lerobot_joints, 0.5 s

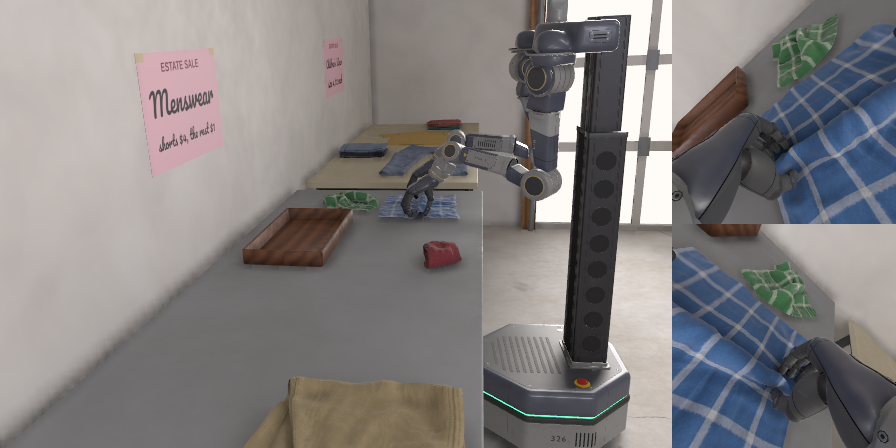R joints -8 -8 12 104 4 -57 -3, 434 -220 773, 3 0 -100, 100 -2 3, 25, tips 16 31 122, 21 69 125, 4 73 124, -13 71 122, -27 73 109. L joints -49 6 13 92 -23 -65 36, 443 4 774, 3 -1 -100, -100 5 -3, 32, tips 15 -26 123, 21 -71 125, 4 -75 125, -13 -72 122, -28 -74 110. Torso joints 599. Base. Camera 389 1973 1357, 16 -94 -30, -99 -15 -5
{"right_j1.pos": -8.3, "right_j2.pos": -8.2, "right_j3.pos": 12.3, "right_j4.pos": 104.1, "right_j5.pos": 3.7, "right_j6.pos": -57.3, "right_j7.pos": -2.8, "right_grip.pos": 26, "right_thumb_x.pos": 15.8, "right_thumb_y.pos": 30.9, "right_thumb_z.pos": 122.1, "right_index_x.pos": 20.9, "right_index_y.pos": 68.9, "right_index_z.pos": 124.6, "right_middle_x.pos": 4.1, "right_middle_y.pos": 73.4, "right_middle_z.pos": 124.5, "right_ring_x.pos": -12.5, "right_ring_y.pos": 70.5, "right_ring_z.pos": 121.8, "right_little_x.pos": -27.4, "right_little_y.pos": 72.6, "right_little_z.pos": 109.2, "left_j1.pos": -48.7, "left_j2.pos": 6.1, "left_j3.pos": 13.0, "left_j4.pos": 91.6, "left_j5.pos": -22.8, "left_j6.pos": -65.2, "left_j7.pos": 36.0, "left_grip.pos": 33, "left_thumb_x.pos": 15.4, "left_thumb_y.pos": -25.9, "left_thumb_z.pos": 123.0, "left_index_x.pos": 21.2, "left_index_y.pos": -71.2, "left_index_z.pos": 125.2, "left_middle_x.pos": 3.9, "left_middle_y.pos": -75.0, "left_middle_z.pos": 124.8, "left_ring_x.pos": -12.6, "left_ring_y.pos": -72.0, "left_ring_z.pos": 121.8, "left_little_x.pos": -27.5, "left_little_y.pos": -74.1, "left_little_z.pos": 109.6, "t1.pos": 599.0, "forward.pos": 0.0, "left.pos": 0.0, "turn_left.pos": 0.0}

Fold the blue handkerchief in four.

{"right_j1.pos": -8.3, "right_j2.pos": -8.1, "right_j3.pos": 12.1, "right_j4.pos": 103.6, "right_j5.pos": 3.3, "right_j6.pos": -56.4, "right_j7.pos": -2.7, "right_grip.pos": 22, "right_thumb_x.pos": 15.9, "right_thumb_y.pos": 30.7, "right_thumb_z.pos": 123.3, "right_index_x.pos": 20.9, "right_index_y.pos": 66.4, "right_index_z.pos": 124.8, "right_middle_x.pos": 4.1, "right_middle_y.pos": 69.4, "right_middle_z.pos": 124.5, "right_ring_x.pos": -12.5, "right_ring_y.pos": 64.5, "right_ring_z.pos": 121.8, "right_little_x.pos": -27.5, "right_little_y.pos": 66.2, "right_little_z.pos": 109.3, "left_j1.pos": -48.5, "left_j2.pos": 6.3, "left_j3.pos": 13.1, "left_j4.pos": 90.8, "left_j5.pos": -23.3, "left_j6.pos": -64.0, "left_j7.pos": 36.1, "left_grip.pos": 18, "left_thumb_x.pos": 15.4, "left_thumb_y.pos": -33.5, "left_thumb_z.pos": 122.2, "left_index_x.pos": 21.2, "left_index_y.pos": -66.2, "left_index_z.pos": 124.2, "left_middle_x.pos": 4.0, "left_middle_y.pos": -68.9, "left_middle_z.pos": 124.7, "left_ring_x.pos": -12.5, "left_ring_y.pos": -64.3, "left_ring_z.pos": 121.8, "left_little_x.pos": -27.6, "left_little_y.pos": -66.4, "left_little_z.pos": 109.6, "t1.pos": 598.8, "forward.pos": 0.0, "left.pos": 0.1, "turn_left.pos": 0.0}
